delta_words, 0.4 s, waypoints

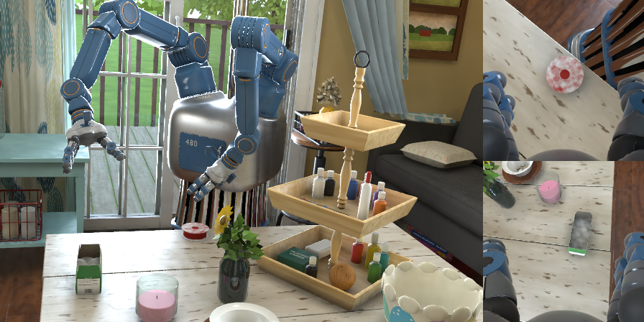R -365 439 1464, 38 68 -62, -91 16 -38, 115, tips 0 -72 116, 15 70 117, -15 70 117. L -56 566 1684, -49 82 30, 51 0 86, 111, tips 0 68 116, 15 -66 118, -15 -66 118. Camera 743, 2 27 96, 100 -8 0

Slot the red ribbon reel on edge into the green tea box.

R right 1 down 77t500500500 L down 76 open 1t500500500i500500500m500500500
